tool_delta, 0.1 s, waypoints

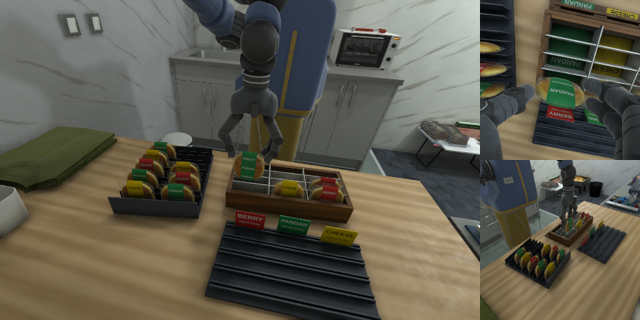R 41 323 502, 0 100 0, 100 0 -1, 70, tips 0 -47 176, 15 43 178, -15 49 179. Base. Camera 503, 3 57 82, 100 -5 0

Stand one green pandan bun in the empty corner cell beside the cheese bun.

R495508518499499501486t500504500i500500500m500493500 B500500500
